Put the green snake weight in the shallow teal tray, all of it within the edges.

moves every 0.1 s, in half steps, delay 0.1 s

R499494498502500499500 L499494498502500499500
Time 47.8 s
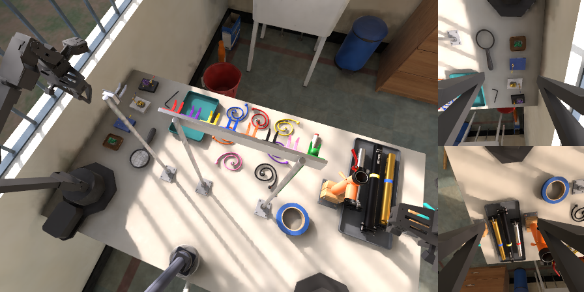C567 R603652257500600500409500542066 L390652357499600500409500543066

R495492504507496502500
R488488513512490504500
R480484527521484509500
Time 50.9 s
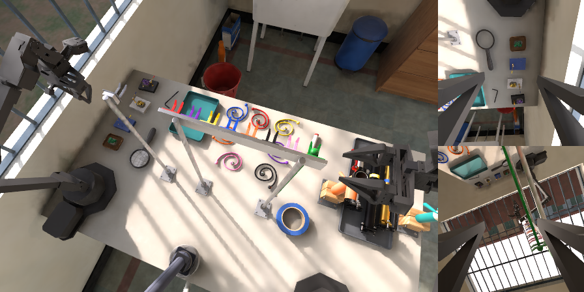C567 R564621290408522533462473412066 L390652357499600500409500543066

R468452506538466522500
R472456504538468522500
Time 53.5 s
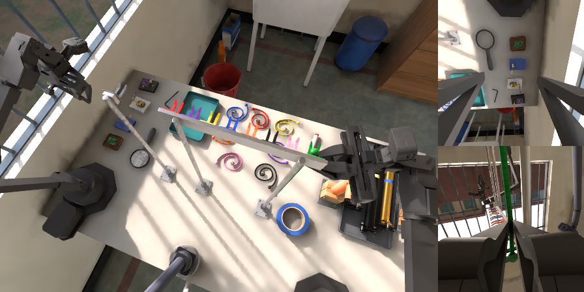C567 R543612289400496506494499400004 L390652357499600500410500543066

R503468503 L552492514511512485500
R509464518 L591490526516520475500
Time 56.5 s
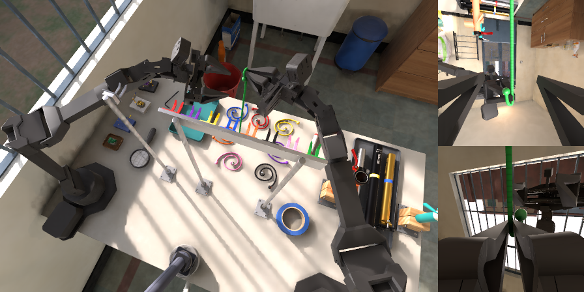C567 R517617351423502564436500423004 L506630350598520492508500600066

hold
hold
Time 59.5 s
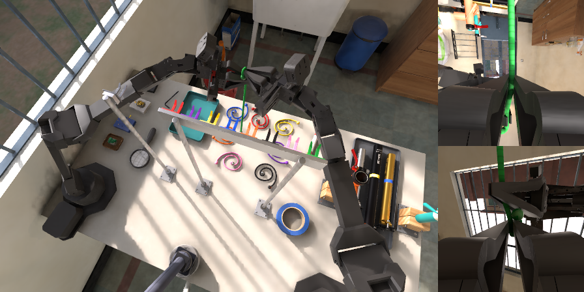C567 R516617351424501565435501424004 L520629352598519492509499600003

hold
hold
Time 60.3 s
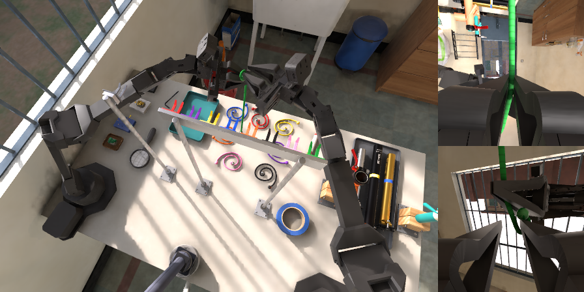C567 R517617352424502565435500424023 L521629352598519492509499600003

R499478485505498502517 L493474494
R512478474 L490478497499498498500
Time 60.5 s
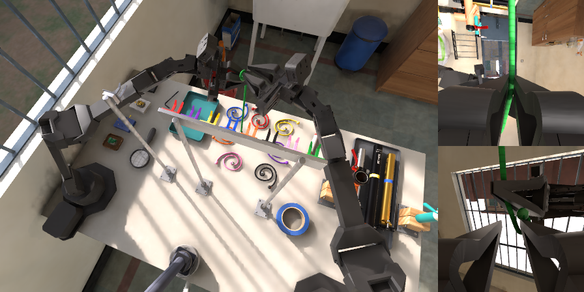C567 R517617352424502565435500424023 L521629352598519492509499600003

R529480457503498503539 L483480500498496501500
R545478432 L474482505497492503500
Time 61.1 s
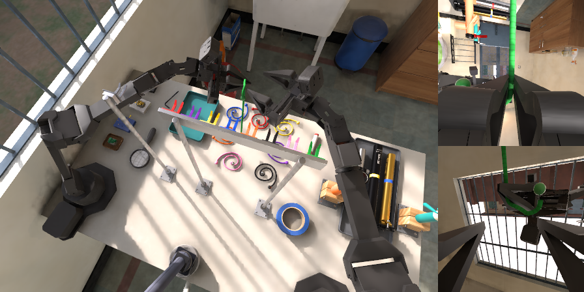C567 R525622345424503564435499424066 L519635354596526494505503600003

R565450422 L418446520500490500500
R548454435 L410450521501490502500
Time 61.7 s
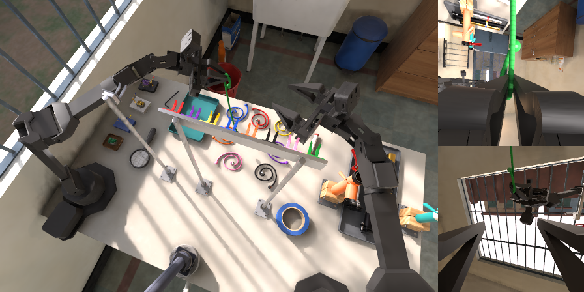C567 R538620335424503565435499424066 L505636361594534500498506600003

L389462535500488504500
L394464531500488504500
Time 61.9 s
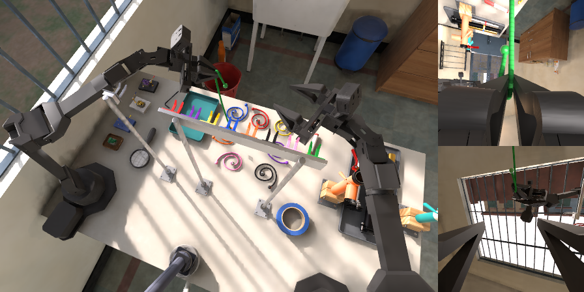C567 R538620334424503565435499424066 L498637364593537503494506600003

L400466529500488506500
L409466524500488506500
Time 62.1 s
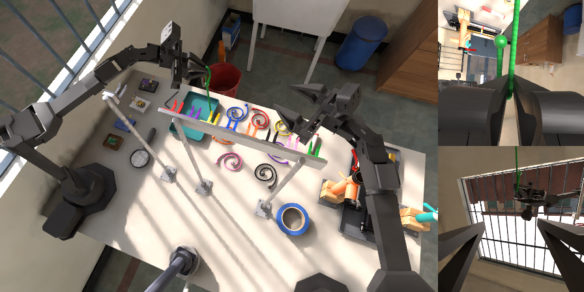C567 R538620334424503565435499424066 L491637368592540505491507599003

L418468520501488508500
L425470517501488508500
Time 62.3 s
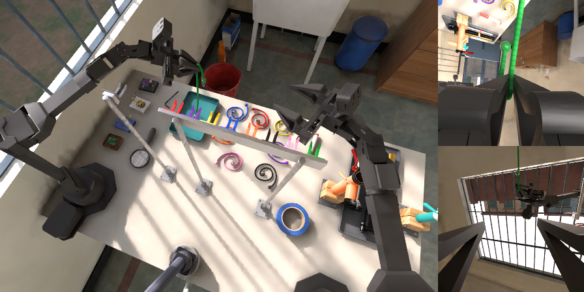C567 R538620334424503565435499424066 L486637370591542507489508599003

L432474513501488508500
L440478510501486508500
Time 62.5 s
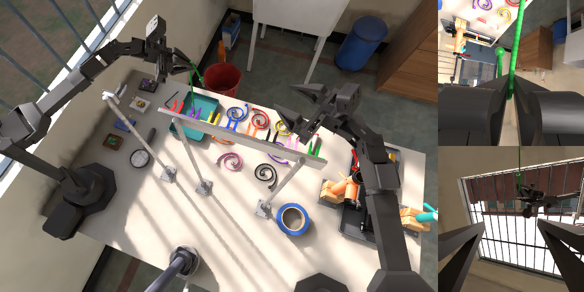C567 R538620334424503565435499424066 L480638373588546510485509598003

L449486506502486510500
L458498503502486510500
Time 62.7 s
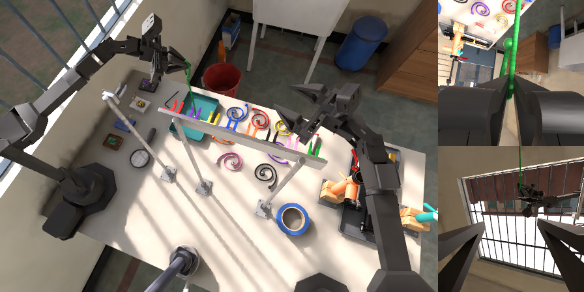C567 R538620334424503565435499424066 L476639374586550512481509598003

L466514500500486511500
L473530497500486511500
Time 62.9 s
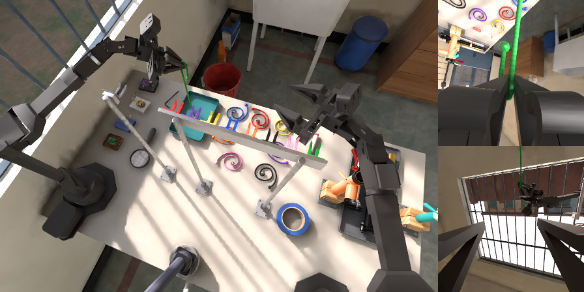C567 R538620334424503565435499424066 L474640375584553514478510597003

L482542496500486511500
L489556500502486510500
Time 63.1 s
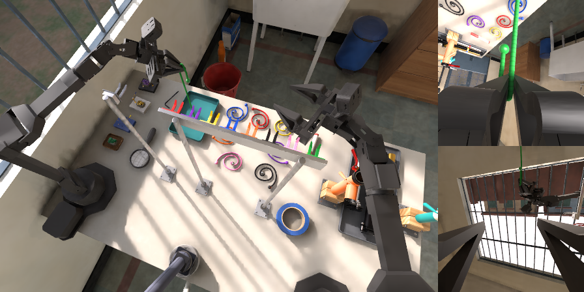C567 R538620334424503565435499424066 L471646376580558516473510596003

L494568507502486510500
L497582514500484513500
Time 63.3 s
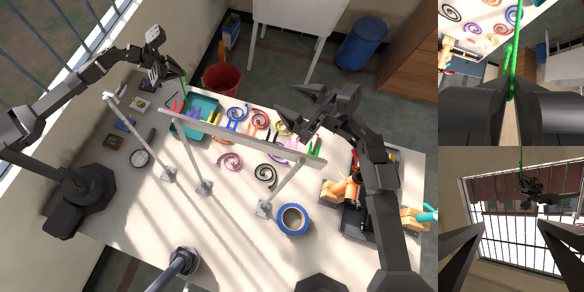C567 R538620334424503565435499424066 L471650377577561518470510595003

L500596522499484513500
L504614526497484516500
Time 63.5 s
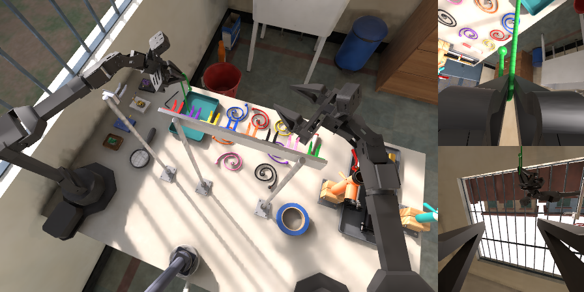C567 R538620334424503565435499424066 L470658378574564522465509593003

L505624530496484517500
L507628529496484517500
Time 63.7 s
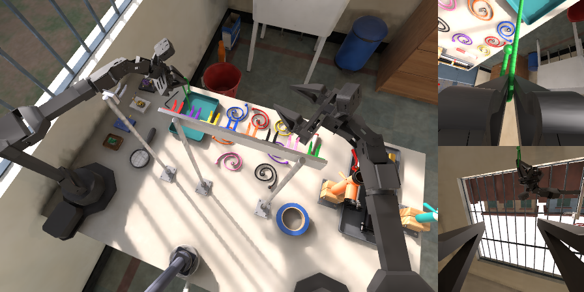C567 R538620334424503565435499424066 L470666380570567524461508592003

L507630529496484518500
L507630529496484518500
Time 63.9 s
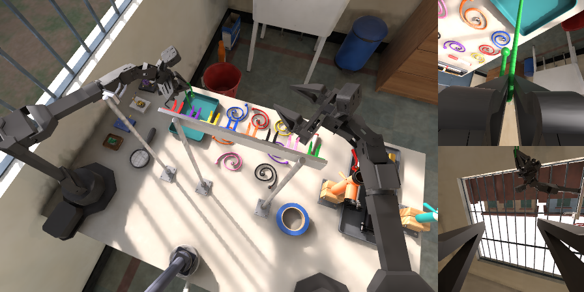C567 R538620334424503565435499424066 L470676382566571526456508590003

L505630530496484518500
L505628530494484519500
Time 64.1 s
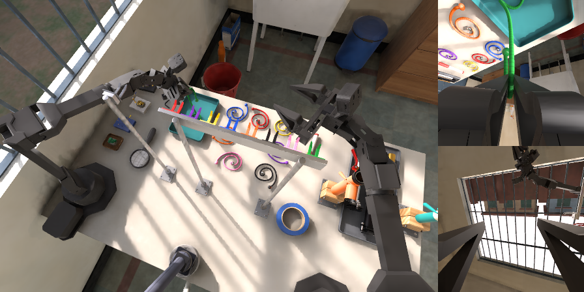C567 R538620334424503565435499424066 L471687384561575527452507587003

L505626530494484519500
L504618526495484521500
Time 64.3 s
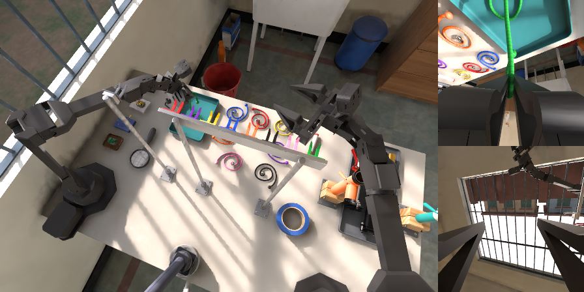C567 R538620334424503565435499424066 L471697387555578529448506585003

L506600528498484518500
L510578526499486515500
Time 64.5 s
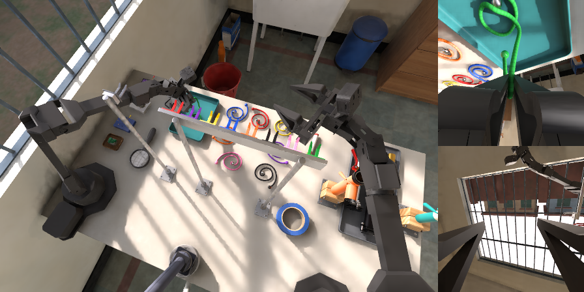C567 R538620334424503565435499424066 L471706388550582529444505583003

L511558524500488513500
L512540519502490510500
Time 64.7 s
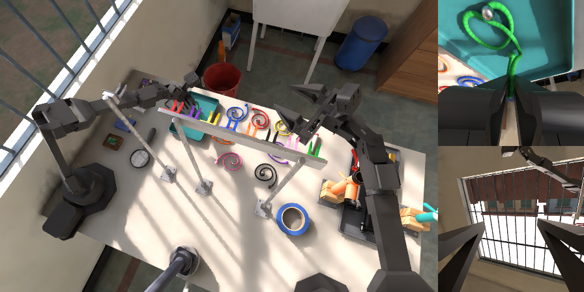C567 R538620334424503565435499424066 L470715390544585529440503580003

L512524515501492508500
L511508511501496504500
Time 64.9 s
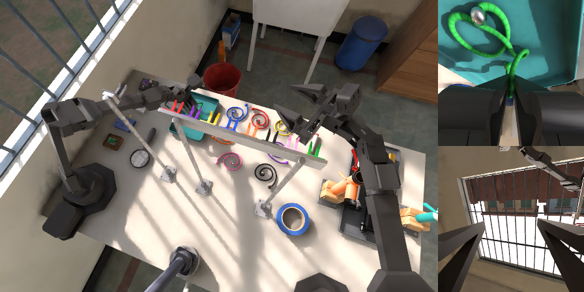C567 R538620334424503565435499424066 L470720391539587530437501578003

hold
hold
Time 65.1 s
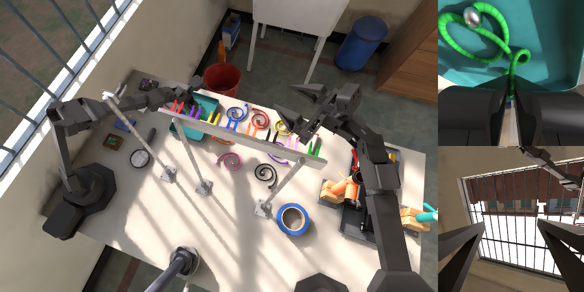C567 R538620334424503565435499424066 L471724392536588530435500576003

hold
hold
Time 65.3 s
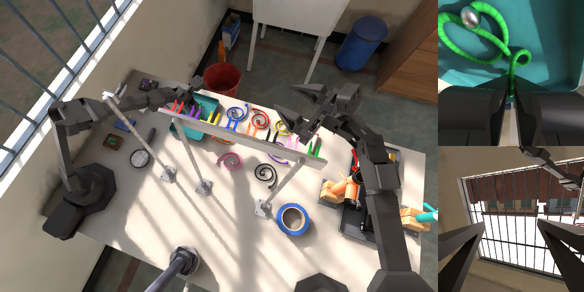C567 R538620334424503565435499424066 L471724392535589530435500576003

hold
L508484505503500497524
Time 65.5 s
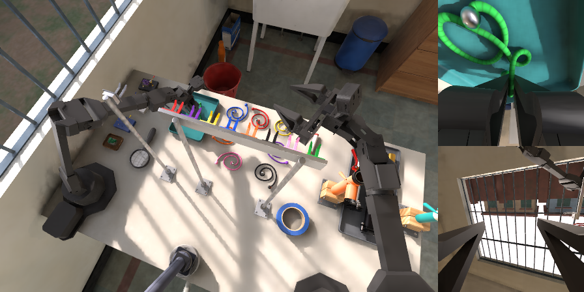C567 R538620334424503565435499424066 L471724392535589530435500576003

hold
hold
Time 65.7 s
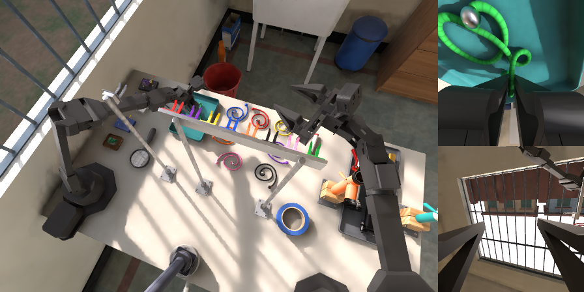C567 R538620334424503565435499424066 L471724392535589530435500576009

hold
hold
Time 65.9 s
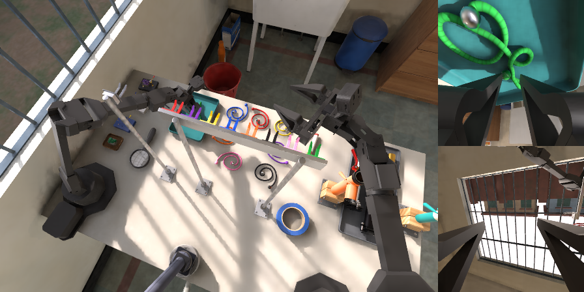C567 R538620334424503565435499424066 L471724392535589530436499576022

hold
L508476503
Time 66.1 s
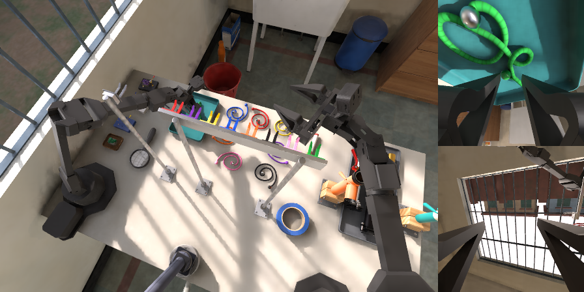C567 R538620334424503565435499424066 L471724392535589530436499576027

L504460499
L498434494503500497516
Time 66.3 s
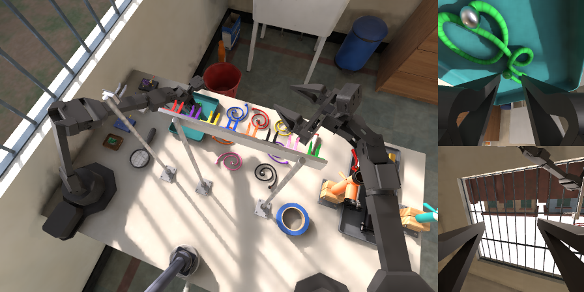C567 R538620334424503565435499424066 L471724392535589530436499576027

L494396489
L491354488506500493534
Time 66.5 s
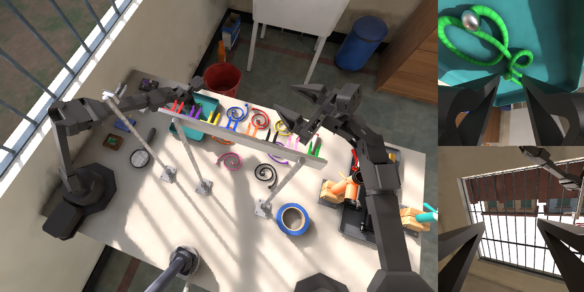C567 R538620334424503565435499424066 L470725391534589529435499576032

L488322485
L488310485
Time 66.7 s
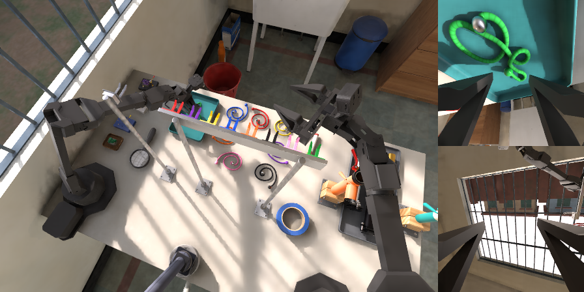C567 R538620334424503565435499424066 L469721391533590529435499576045

L491312486
L494328489
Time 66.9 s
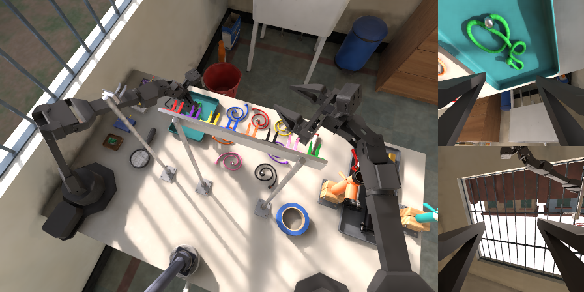C567 R538620334424503565435499424066 L467712389533590528435499576063

L495354493
L498382494
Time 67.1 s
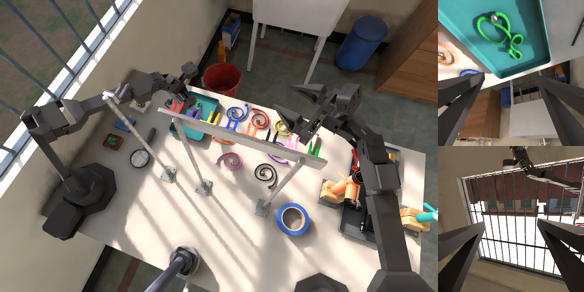C567 R538620334424503565435499424066 L466699388533590529435499576066

L499408498
L502428499
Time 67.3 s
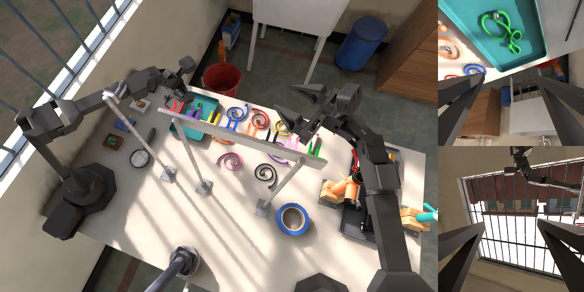C567 R538620334424503565435499424066 L466693387533590529435499576066

hold
hold
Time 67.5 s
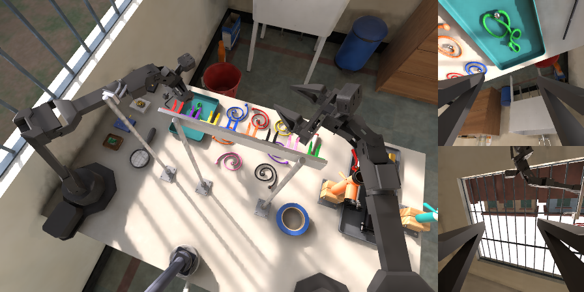C567 R538620334424503565435499424066 L465691387533590529435499576066

hold
hold
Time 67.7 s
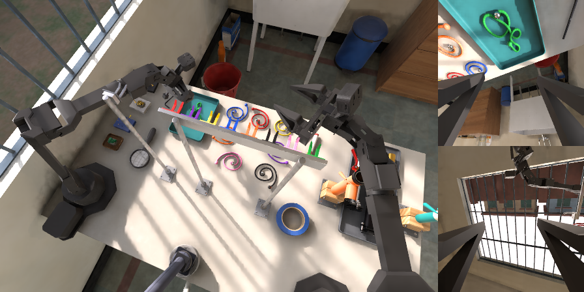C567 R538620334424503565435499424066 L465691387533590529435499576066

hold
hold
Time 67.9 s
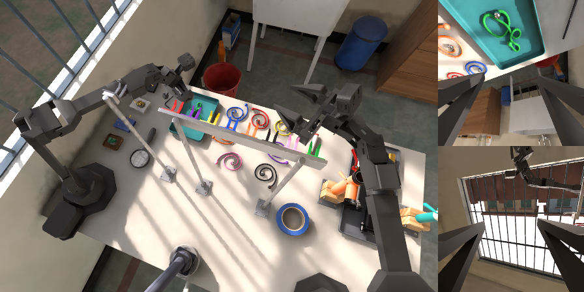C567 R538620334424503565435499424066 L465691387533590529435499576066

hold
hold
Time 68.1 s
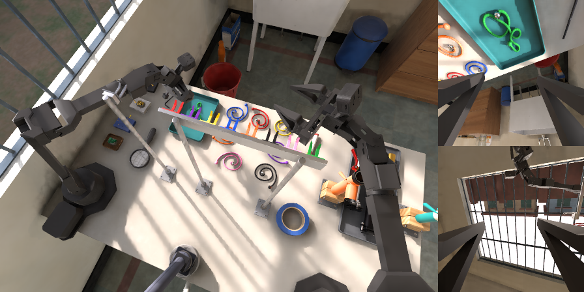C567 R538620334424503565435499424066 L465691387533590529435499576066

hold
hold
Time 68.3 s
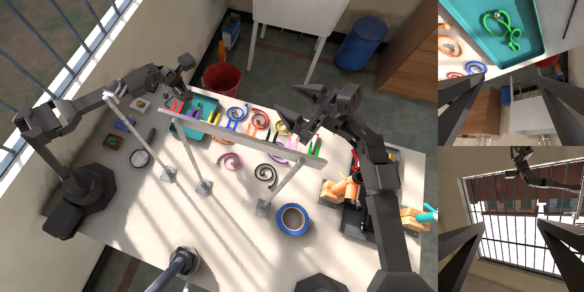C567 R538620334424503565435499424066 L465691387533590529435499576066

done
